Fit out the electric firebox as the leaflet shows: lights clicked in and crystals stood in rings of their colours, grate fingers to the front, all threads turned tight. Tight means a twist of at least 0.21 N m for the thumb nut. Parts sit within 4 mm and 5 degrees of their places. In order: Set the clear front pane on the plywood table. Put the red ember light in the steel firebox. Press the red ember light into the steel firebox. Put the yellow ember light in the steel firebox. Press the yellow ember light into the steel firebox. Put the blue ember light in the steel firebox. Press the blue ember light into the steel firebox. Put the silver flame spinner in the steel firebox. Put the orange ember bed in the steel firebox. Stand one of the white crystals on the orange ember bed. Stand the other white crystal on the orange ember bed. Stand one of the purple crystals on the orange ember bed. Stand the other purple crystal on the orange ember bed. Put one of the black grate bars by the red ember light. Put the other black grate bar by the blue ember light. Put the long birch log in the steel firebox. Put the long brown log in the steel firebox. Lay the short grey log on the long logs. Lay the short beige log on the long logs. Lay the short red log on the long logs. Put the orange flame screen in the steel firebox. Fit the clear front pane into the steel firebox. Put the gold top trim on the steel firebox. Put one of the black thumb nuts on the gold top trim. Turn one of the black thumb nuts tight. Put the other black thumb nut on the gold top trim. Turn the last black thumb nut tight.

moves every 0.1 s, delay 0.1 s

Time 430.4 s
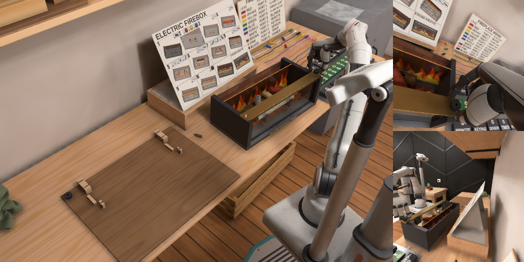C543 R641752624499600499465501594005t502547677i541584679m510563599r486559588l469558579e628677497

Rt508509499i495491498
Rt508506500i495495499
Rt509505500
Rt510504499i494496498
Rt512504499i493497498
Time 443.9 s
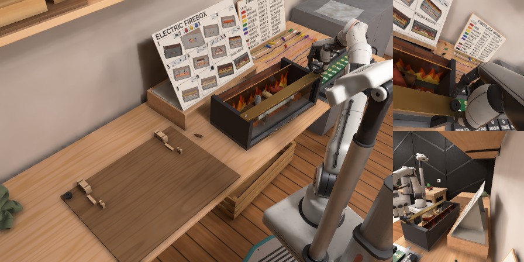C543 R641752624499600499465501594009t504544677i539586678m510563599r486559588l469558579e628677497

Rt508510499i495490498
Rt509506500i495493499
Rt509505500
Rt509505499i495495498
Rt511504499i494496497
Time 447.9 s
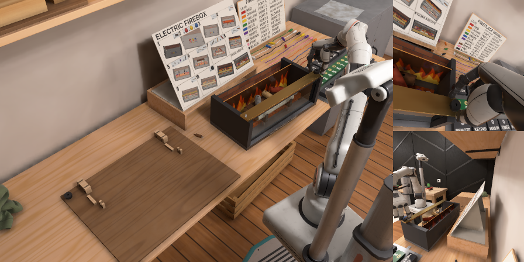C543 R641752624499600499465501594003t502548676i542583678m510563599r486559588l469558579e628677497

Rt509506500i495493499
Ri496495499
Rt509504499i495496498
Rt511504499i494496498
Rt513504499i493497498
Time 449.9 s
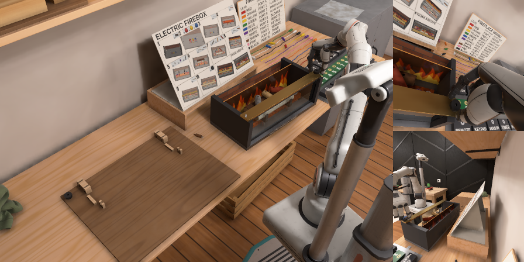C543 R641752624499600499465501594001t502550676i541581678m510563599r486559588l469558579e628677497

Rt508505500i496495499
Rt509504500i496496499
Rt510504499i494497498
Rt511504499i493497498
Rt512504498i492497497
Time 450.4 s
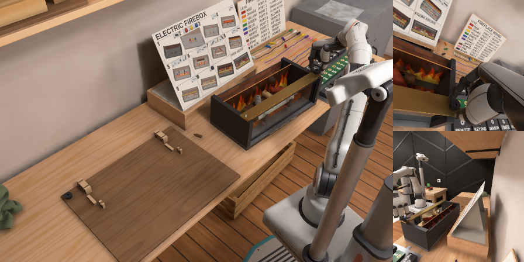C543 R641752624499600499465501594002t506549677i536581679m510563599r486559588l469558579e628677497

Rt513505498i492496497
Rt513507498i492494498
Rt512508498i494493498
Rt510509498
Rt505499500i499502500
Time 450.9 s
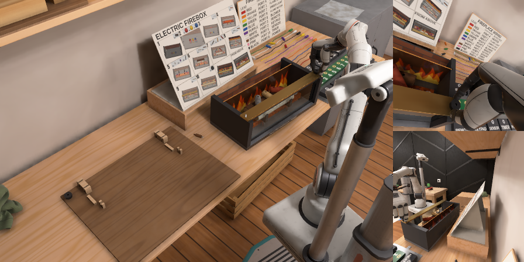C543 R641752624499600499465501594011t519543677i523587679m510563599r486559588l469558579e628677497

Rt503496499i499505500
Rt500496499i501505499
Rt492498500i507502500
Rt484503500i514497500
Rt481509500i517492500
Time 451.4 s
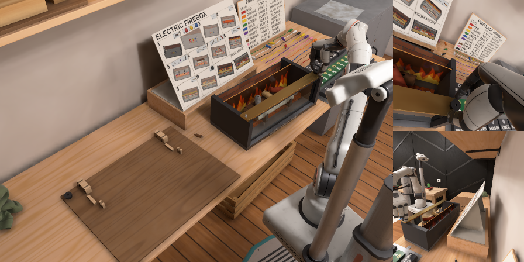C543 R641752624499600499465501594018t521539676i524592678m510563599r486559588l469558579e628677497

Rt486511500i513491500
Rt495510499i504491499
Rt503510499i497491498
Rt508509499i494490498
Rt509506500i496494499
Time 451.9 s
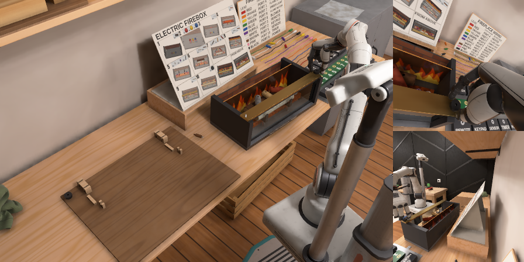C543 R641752624500600499465501594000t503550676i540580678m510563599r486559588l469558579e628677497

Rt509505500i496495499
Rt510504499i495496498
Rt511504499i493496498
Rt513504498i492496497
Rt514505498i492496497
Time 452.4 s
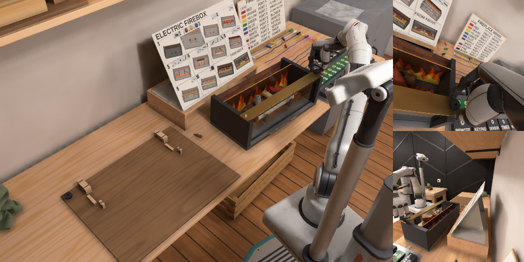C543 R641752624499600499465501594004t506547677i535582679m510563599r486559588l469558579e628677497

Rt515507498i492494497
Rt513509498i493493498
Rt511510498
Rt505500500i497500500
Rt503497499i499503499
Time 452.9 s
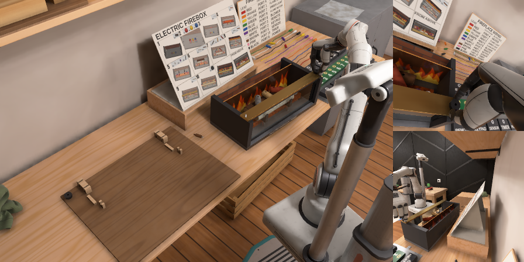C543 R641752624500600499465501594012t521543677i522588679m510563599r486559588l469558579e628677497

Rt501496499i499504499
Rt496498499i504503499
Rt487501500i511500500
Rt481507500i517494500
Rt483510500i516491500
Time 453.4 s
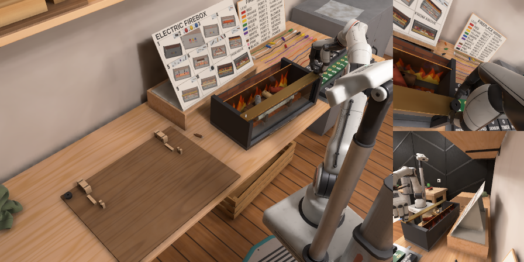C543 R641752624499600499465501594017t518539676i526591678m510563599r486559588l469558579e628677497

Rt492510500i509491500
Rt501509500i500491500
Rt507509499i495490498
Rt508506500i494493498
Rt508505499
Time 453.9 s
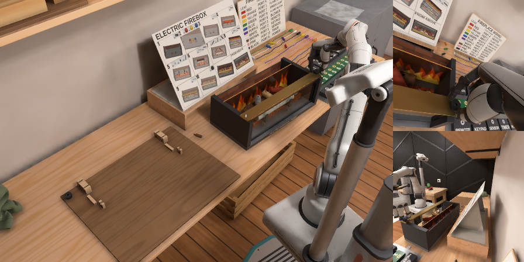C543 R641752624500600499465501594000t504551677i540579678m510563599r486559588l469558579e628677497

Rt509504499i495496498
Rt510504499i494497498
Rt511504499i493497498
Rt512505499i492496498
Rt513506498i492495498
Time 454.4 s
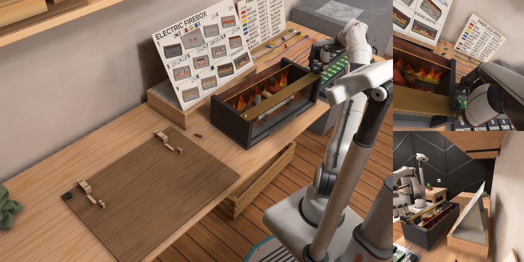C543 R641752624499600499465501594005t508547677i534583679m510563599r486559588l469558579e628677497

Rt513507498i492494498
Rt512509497
Rt507501499i496501499
Rt505499499i499503499
Rt502496500i499505500
